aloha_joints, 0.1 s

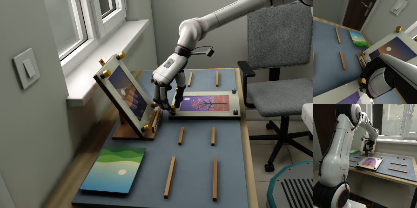R joints 3 24 88 19 51 -70, 727 64 68, -2 -1 -100, 82 58 -2, 14, tips 20 49 176, 34 86 178, 8 83 177, -14 58 81, -31 59 74. Torso joints 327. Base. Camera 647 1109 632, 12 -88 -47, -99 -8 -10
[0.051, 0.417, 1.527, 0.323, 0.892, -1.223, 0.10, 0.020, 0.049, 0.176, 0.034, 0.086, 0.178, 0.008, 0.083, 0.177, -0.014, 0.058, 0.081, -0.031, 0.059, 0.074, 0.327, 0.000, 0.000, 0.000]

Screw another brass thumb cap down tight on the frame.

[0.004, 0.355, 1.620, 0.212, 0.700, -0.818, 0.00, 0.023, 0.059, 0.174, 0.033, 0.083, 0.176, 0.009, 0.078, 0.175, -0.014, 0.060, 0.080, -0.030, 0.059, 0.073, 0.327, 0.000, 0.000, 0.000]
